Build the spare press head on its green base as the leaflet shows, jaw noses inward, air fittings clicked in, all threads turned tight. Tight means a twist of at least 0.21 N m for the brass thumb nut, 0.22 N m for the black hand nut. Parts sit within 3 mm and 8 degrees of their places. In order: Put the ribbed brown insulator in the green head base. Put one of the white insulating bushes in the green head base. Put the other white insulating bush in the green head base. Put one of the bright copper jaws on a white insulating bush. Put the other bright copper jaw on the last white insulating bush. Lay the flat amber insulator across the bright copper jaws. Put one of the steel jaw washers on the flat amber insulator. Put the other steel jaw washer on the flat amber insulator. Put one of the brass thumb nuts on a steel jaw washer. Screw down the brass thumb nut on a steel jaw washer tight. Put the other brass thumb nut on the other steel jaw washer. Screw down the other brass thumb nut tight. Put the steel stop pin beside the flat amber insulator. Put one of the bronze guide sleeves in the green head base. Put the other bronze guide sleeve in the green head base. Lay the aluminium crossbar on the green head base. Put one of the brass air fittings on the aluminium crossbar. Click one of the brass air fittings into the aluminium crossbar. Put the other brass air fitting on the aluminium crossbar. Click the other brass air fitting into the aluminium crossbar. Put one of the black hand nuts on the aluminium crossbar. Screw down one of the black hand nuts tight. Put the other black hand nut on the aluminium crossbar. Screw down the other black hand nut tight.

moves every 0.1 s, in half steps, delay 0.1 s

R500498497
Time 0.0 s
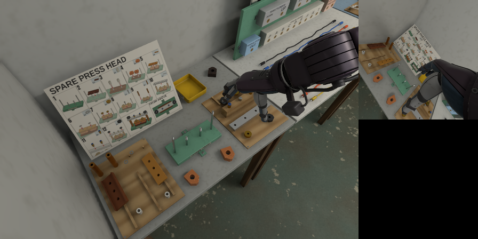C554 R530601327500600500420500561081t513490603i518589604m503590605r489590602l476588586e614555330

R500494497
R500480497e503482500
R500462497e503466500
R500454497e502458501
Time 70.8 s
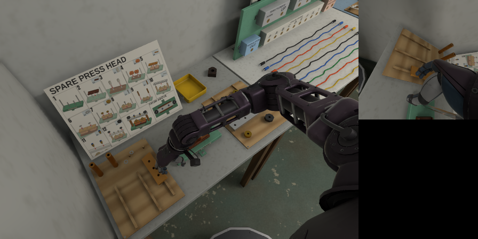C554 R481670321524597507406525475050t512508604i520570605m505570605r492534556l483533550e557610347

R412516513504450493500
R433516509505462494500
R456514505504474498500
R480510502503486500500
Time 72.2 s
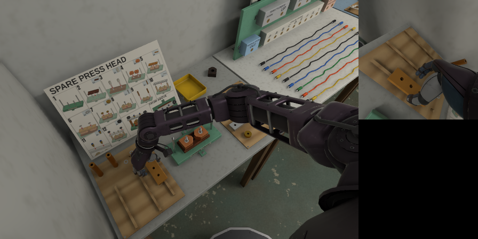C554 R464676324524595518422530445050t512508604i520570605m505570605r492534556l483533550e534613339

R503512500
R503510500
R503510500
R503510500
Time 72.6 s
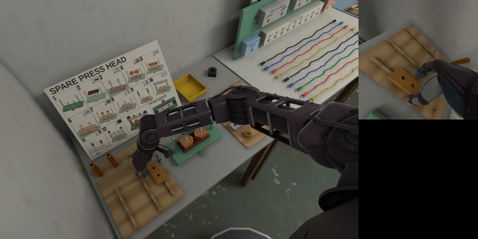C554 R464678325524595518422530445050t512508604i520570605m505570605r492534556l483533550e534614339

R503512500
R503510500
R503510500
R501508498500500500500
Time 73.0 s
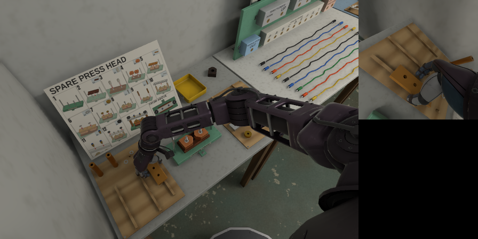C554 R464681325525595518422530445050t512508604i520570605m505570605r492534556l483533550e534615338

R501498498
hold
hold
hold
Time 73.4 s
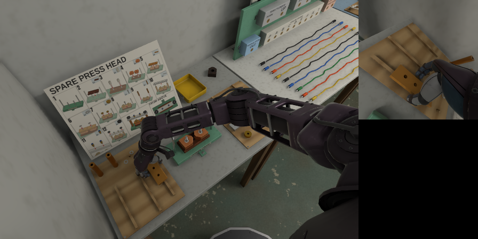C554 R465681325525595518422530445049t512508604i520570605m505570605r492534556l483533550e534615338

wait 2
R501504498t500506500i500495500m500495500
R501508498i500494500
Rm500495500
R503506500t500504500i500496500m500495500
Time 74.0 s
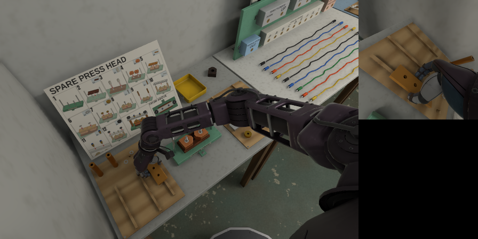C554 R464681325524595517422530445041t512513604i520566605m505566605r492534556l483533550e534615338

Rt500504500i500496500m500495500
Rt500499500i500496500m499500500
Rt500502500i500500501m500499499
Rt501507499i500499500m500497499r500500498l500500499
Rt501512499i500497500m500495499l500500498
R503492500r500500497
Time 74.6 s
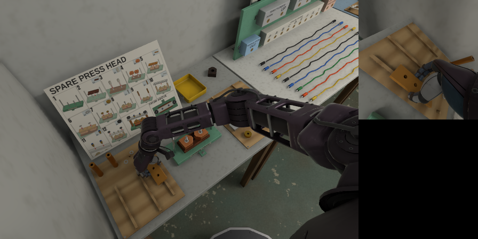C554 R464681325524596517422530445037t513514604i520564605m505564605r492534555l482533550e534615338

R503468500i500495500m500494499l501500498
R504432501500504500500i499494499r500500498l501500498
R509398505499510502500r500500498
R518382512497522503500r500500498l500500498
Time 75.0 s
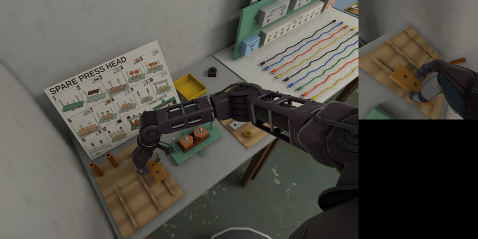C554 R465672325524595517421530446036t513515605i520564605m505564605r492534552l483533547e535613340

R529382521496534505500
R538402526495544509500i500496499r500500498l500500498e560440547
R543428530495550509500e565444541
R543450533497552510500r500500498l500501498e571456530
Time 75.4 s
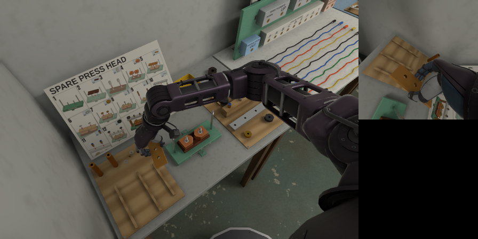C554 R471651330522597509409524467036t513515605i520564605m505563605r492534550l483533545e545603349

R543468533497554510500
R544480531498554512500
R544486531500552513500r499501499l500501499
R544486531503552513500
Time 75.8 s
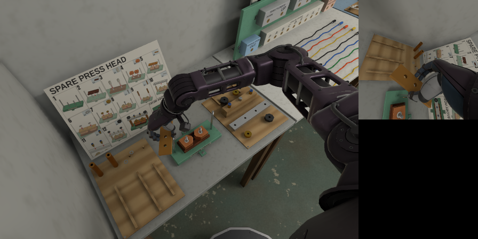C554 R480645337516599500401516503036t513515605i520564605m505563605r492534548l482534543e559596354

R544488531503554513500
R543490530504554511500
R543494530504554511500t500510498r500501499l500501500
R541500532505554509500
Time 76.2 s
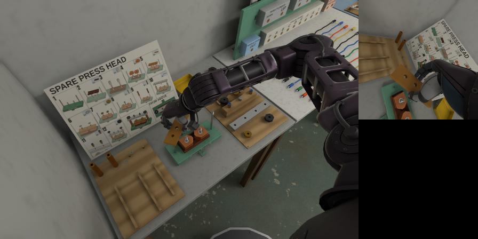C554 R489643343507600498409507540036t513515605i520564605m505563605r491535548l482534543e570590355

R541510532507554511500
R541528529508552509500
R538550526508546506500
R529566521506538505500
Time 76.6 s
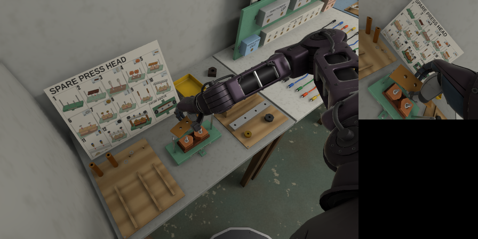C554 R497646350499600501429498571036t512515604i520564605m505563605r491535547l482535543e577586354

R520572514505526504500
R511568506503514500500
R506558502503508500500
R501540498
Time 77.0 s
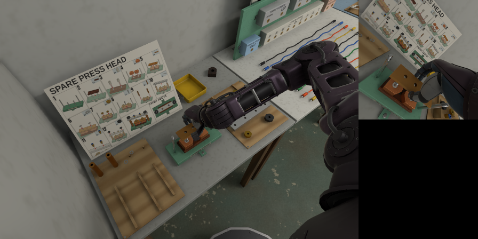C554 R501661353498600504442496581036t512515604i520564605m505563605r491535547l482535543e576593352

hold
R500504497
hold
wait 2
R500498497503498500500
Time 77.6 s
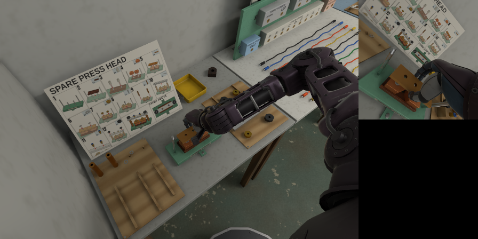C554 R501664353498600505443495582036t512515604i520564605m505563605r491535547l482535543e576597351

R501502496
R501506496
R500510497
R498510499
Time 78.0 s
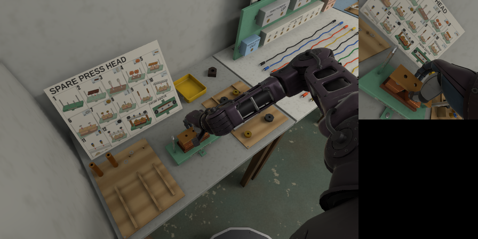C554 R501665353498600506442494581036t512515604i520564605m505563605r491535547l482535543e576597351

R498512499
R500510497
R501510498
R500510500
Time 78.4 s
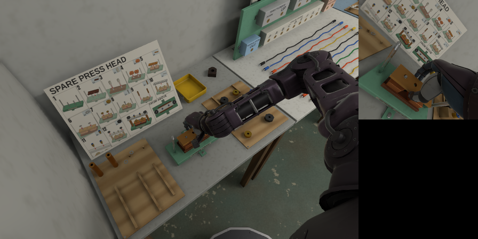C554 R501668353498600506442494581036t512515604i520564605m505563605r491535547l482535543e576599351

R498510499
R500510497
R500510497
R498510499
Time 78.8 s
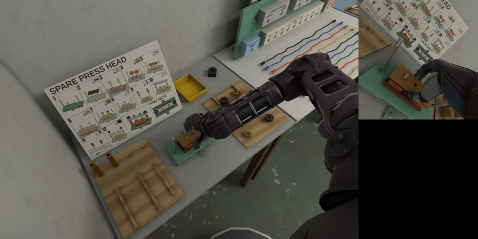C554 R501670353498600506442494581036t512515604i520563605m505563605r491535547l482535543e575600350

R498510499
R500510497
R500508497
hold
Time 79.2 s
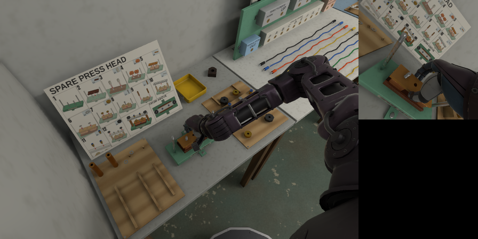C554 R501672353498600506442494581036t512515604i520564605m505563605r491535547l482535543e575601350

hold
R498500499
hold
hold
hold
R498500499
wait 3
Rm500495499r500501500
Rt500505500i500498500m500498500
Rt500499500i500501500m500501500r500499500
Rt500498500i500502500m500502500r500499500
Rt500496500i500504500m500504500
hold
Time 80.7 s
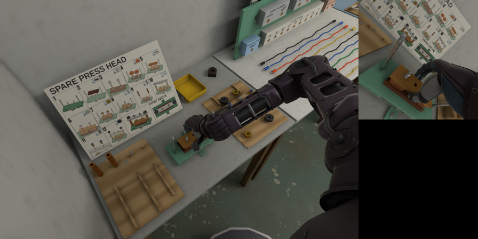C554 R501672353498600506442494581039t512513604i520565605m505565605r492535547l482535543e575601350

Ri500502500m500503500
Rr500498502l500500502
Ri500501500r500499505l500498504
Rl501497504
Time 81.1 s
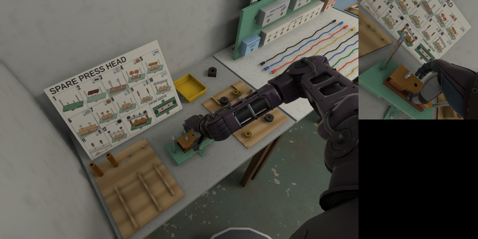C554 R501672353498600506442494581045t512510604i520568605m506568605r492534548l482535544e575602350

Rr500500503l501498504
Rr500500502l500500502
Rr500500502l500500502
hold
R500496497r500500502
R500490497l500500501
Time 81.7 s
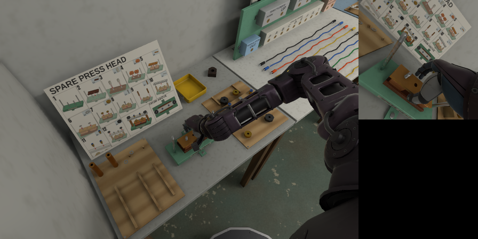C554 R501672353498600506442494581046t512510604i520568605m506569605r492534554l482533549e575602350

R501482498
R501478498
R500480500
R498486499
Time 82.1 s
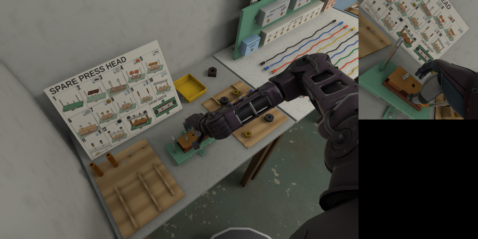C554 R501669353498600506442494581046t512510604i520568605m506569605r492534555l482533550e576600350

hold
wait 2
Rt501499500i500502501m500499500
Rt500494501i498507502m499488495
Rt500487501i495514501m499477483
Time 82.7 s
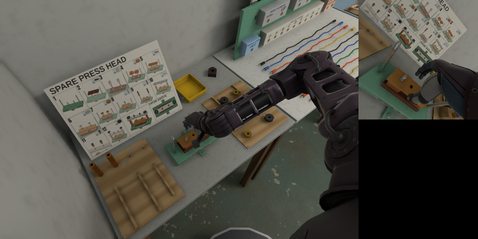C554 R501668353498600506442494581046t512510604i520569605m506568605r492534555l482533550e576599351

Rt500483499i495516498m499473468
Rt501486498i495512497m500481467
Ri498506498m501492476
Rt500496499i498504499
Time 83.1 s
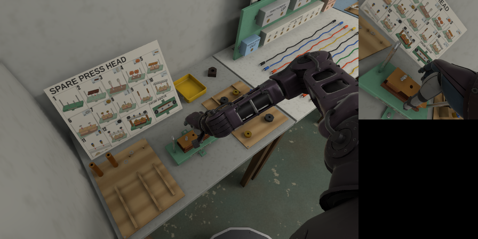C554 R501668353498600506442494581056t513493604i515585605m504539574r492534555l482533550e576599351

Rm500499495
Rt500501500i499500500
R497486497t500508500i499492500m500500499
R495462496t500512496i500484491
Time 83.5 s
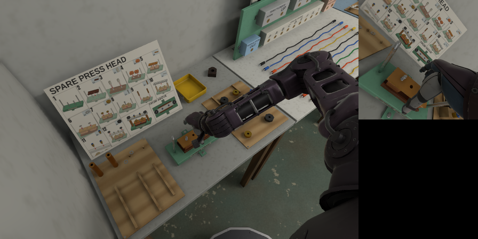C554 R501668353498600506442494581060t513490603i513589604m505536563r492534555l482533550e576599351

R478432495500494500500t500514490i500485489
R455410491500488500500t500513487i501489488
R421414486498480499500t500511490i501490494
R392440480497474497500t501511495i501490498
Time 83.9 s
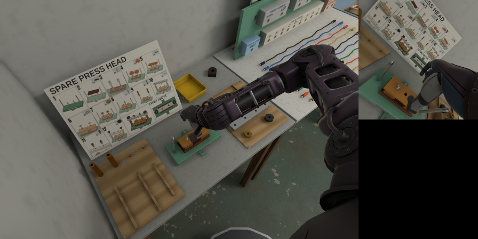C554 R497656352497600506439494579034t513507595i513570594m505537562r492534555l482533550e575595352

R369468477497468497500t501510499i500495500
R361488476497466497500t500504500i500495500e393542484
R364504476496466499500
R373518478497468500500t500499500
